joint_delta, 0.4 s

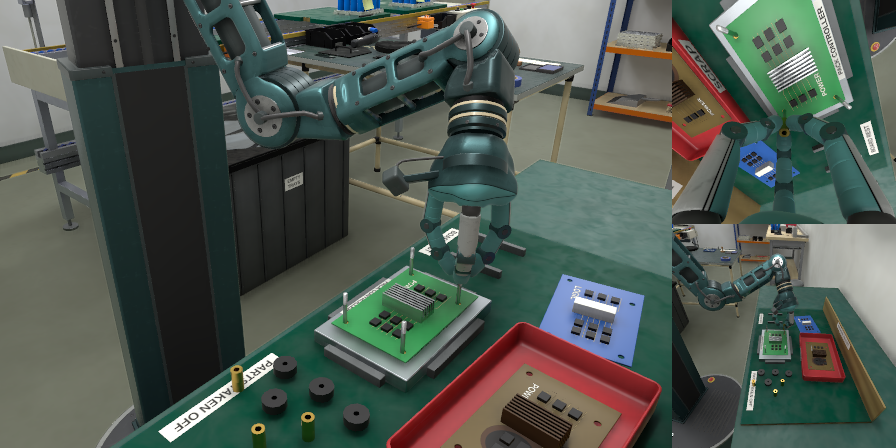R joints -35 20 97 -40 -104 -116, 457 181 90, 0 1 -100, -72 69 0, 7, tips 0 -11 152, 10 6 152, -11 6 152. Torso joints 705. Base. Camera 842 -242 428, -75 49 -46, 54 84 0

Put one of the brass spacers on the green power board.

R500488464507536531493t499508496i489497494m511493493 B500500500
